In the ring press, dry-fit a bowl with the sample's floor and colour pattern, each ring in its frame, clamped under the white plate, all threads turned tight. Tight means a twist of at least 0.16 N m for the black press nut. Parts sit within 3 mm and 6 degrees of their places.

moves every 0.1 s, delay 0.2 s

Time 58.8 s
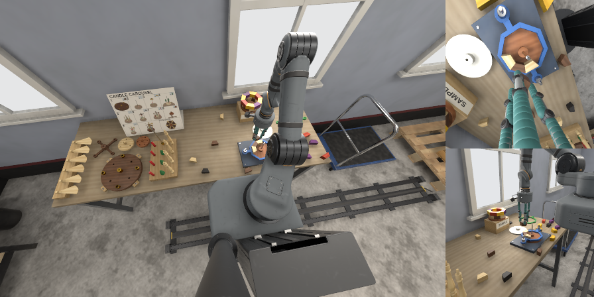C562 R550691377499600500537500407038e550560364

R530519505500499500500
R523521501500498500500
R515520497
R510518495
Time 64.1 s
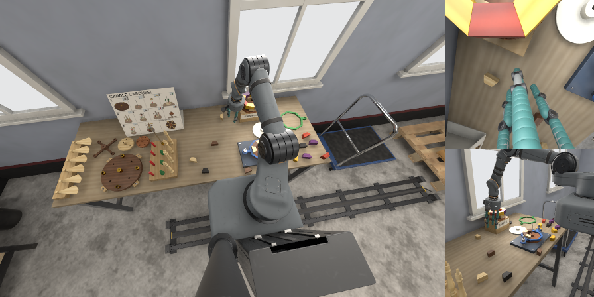C562 R513703426498598517597506478050e526583377

R473517525504490499500
R481519518502493499500
R489518511
R495513505501499500500
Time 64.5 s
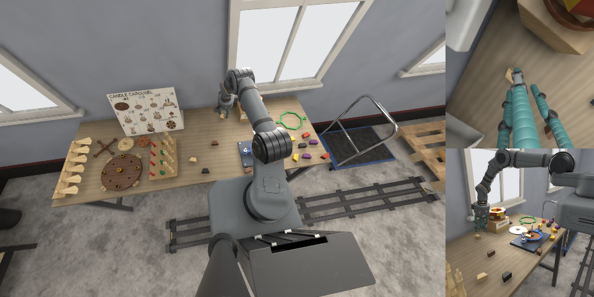C562 R499710438497597523600504497050e516596380

hold
hold
R501500501
R501504505
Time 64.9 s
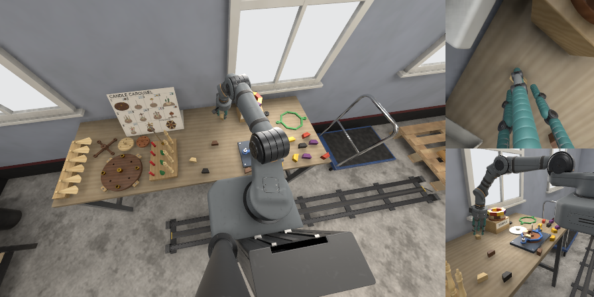C562 R497714440497597523600504499050e513604380

R501509508501500500500
R500515505
R501519501
R500516500
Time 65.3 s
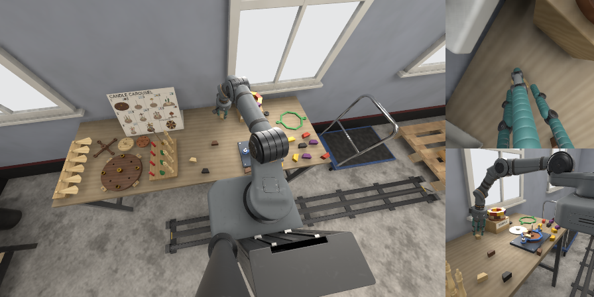C562 R497717442496597524600504500050e513607380

R500510501
hold
R500501500
R500500500500500500460
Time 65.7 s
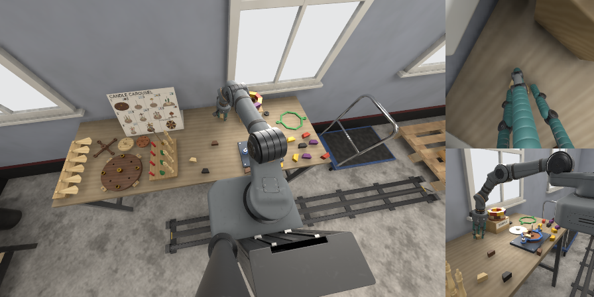C562 R497723442497597524600504499050e513614380

R500500500500500500460
R500500500500500500460
R500500500500500500460
R501500500500500500490
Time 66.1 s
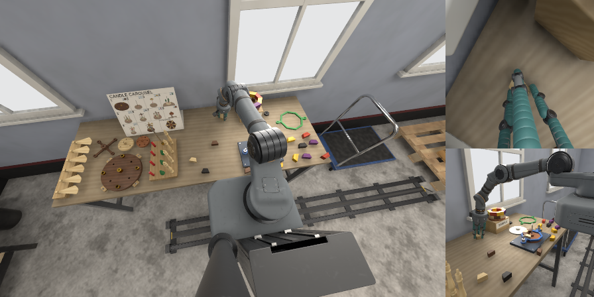C562 R497723442496597524600504499041e513615380

R500501500500500500490
R500501500500500500490
hold
R500499499
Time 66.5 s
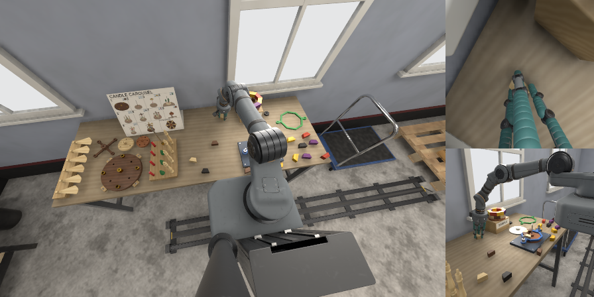C562 R497723442497597524600504499038e513615380

R501494497
R504487494
R513486481
R521490466
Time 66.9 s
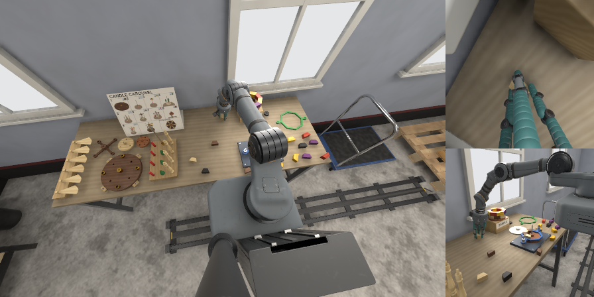C562 R498721441497597525600504499038e513613380

R526496459
R525503460
R516510471
R507512484
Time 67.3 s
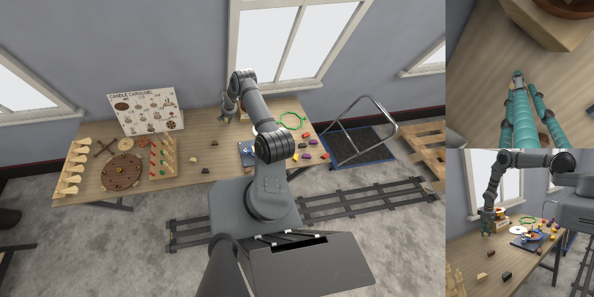C562 R506718428496597525600504500038e518598380

R502509493
R501503498499500500500
R500500499
hold
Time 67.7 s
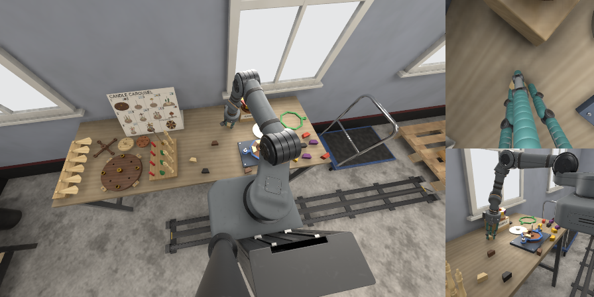C562 R509722422496597524600504500038e521598378

hold
hold
hold
R500502501
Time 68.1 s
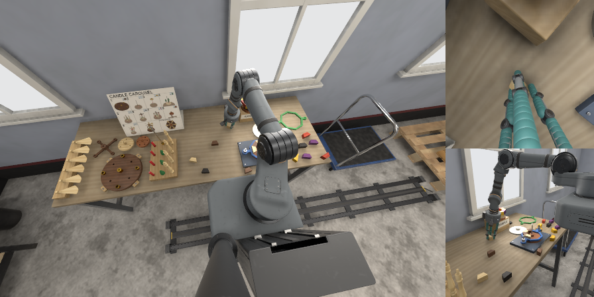C562 R510722421496597524600504500038e520597379

R500503501
R500503500
R500502500501500500516
hold
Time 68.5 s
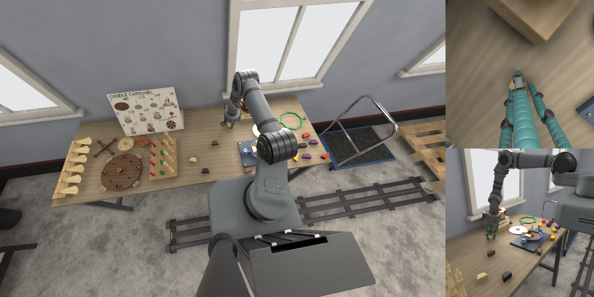C562 R510722422496597524600504500038e521598379

hold
hold
hold
hold
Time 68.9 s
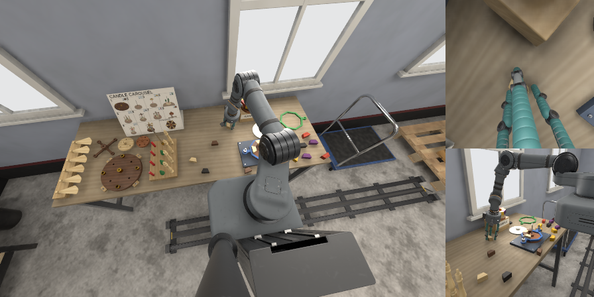C562 R510723422496597524600504500054e521599379

hold
R501498501498500499500
R501495501496500499500
R500491501492500499500e497495506
R500488502490500498500
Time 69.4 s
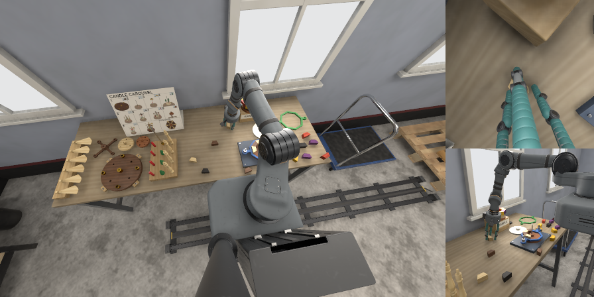C562 R510723422496597524600504500054e520598379

R498488502489500498500
R499490501489500498500
R500493501491500499500
R500496500494500500500
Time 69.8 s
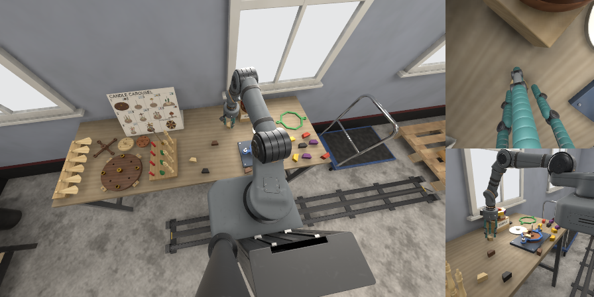C562 R510718422498599512600502499054e519597381

hold
hold
hold
hold
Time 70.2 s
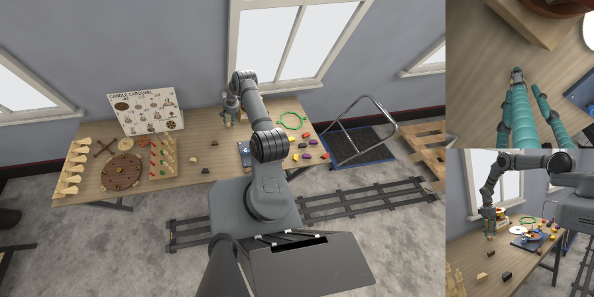C562 R510715422499600500600501499054e520600382

R500508499500499499496
R500514498
R500514498
R500510500500500500460
